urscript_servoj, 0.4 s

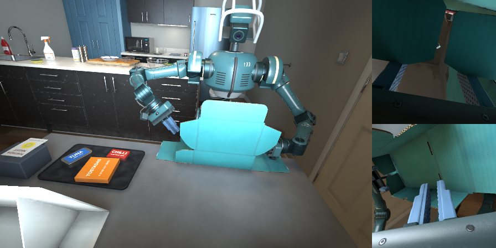R joints 53 75 -57 105 118 -65 28, 432 -261 105, 11 68 -72, -12 -71 -69, 12. L joints 29 39 -43 92 136 -56 89, 444 52 83, 2 -100 -2, 100 2 1, 73. Torso joints 338. Base. Camera 1087 -168 477, -89 -7 -46, -10 99 5
servoj([0.9192, 1.3025, -0.9935, 1.8274, 2.0599, -1.1334, 0.4866]) # right
rq_move(228) # right
servoj([0.5070, 0.6799, -0.7584, 1.5974, 2.3781, -0.9705, 1.5604]) # left
rq_move(85) # left
set_torso([0.338])
set_base([0.000, 0.000, 0.0000])

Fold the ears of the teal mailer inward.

servoj([1.0031, 1.0057, -1.0506, 1.3740, 1.9751, -1.1873, 0.4085]) # right
servoj([0.4999, 0.6735, -0.7648, 1.5761, 2.3675, -0.9761, 1.5426]) # left
rq_move(82) # left
set_base([0.000, 0.000, -0.0002])
